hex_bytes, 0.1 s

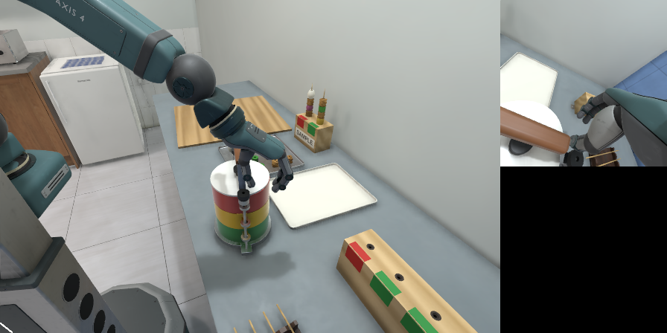R 19 332 405, 0 100 0, 99 0 -15, 33, tips 15 23 125, 24 71 125, 7 71 125. Base. Camera 1382, -1 58 81, 100 2 0

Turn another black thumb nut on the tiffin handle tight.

7E27E6823800800800A85800800800800800800800800800800800800
